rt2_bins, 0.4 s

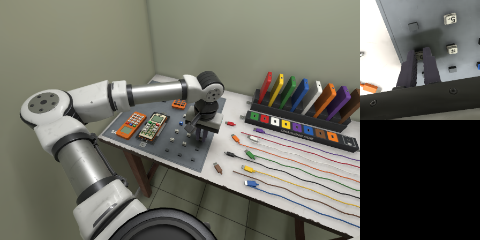R 580 -184 24, -1 0 -100, 60 80 0, 12. Base. Camera 247 -20 513, 66 -17 -74, -25 -97 0

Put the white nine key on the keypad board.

0 138 154 150 128 128 128 235 128 128 128
